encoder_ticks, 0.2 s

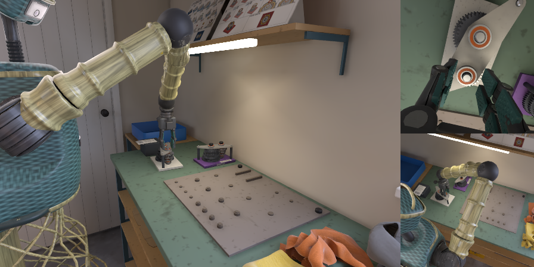R joints 124 4 54 107 -60 -53 -7, 600 162 120, -1 1 -100, 100 -3 -1, 43. Torso joints 644. Base. Camera 236 -998 499, 42 87 -26, 90 -43 0
3457,2094,2666,3266,1370,1446,1971,43,644,0,0,2048

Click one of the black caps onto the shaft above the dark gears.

3465,2110,2676,3256,1386,1423,1946,43,644,0,0,2048
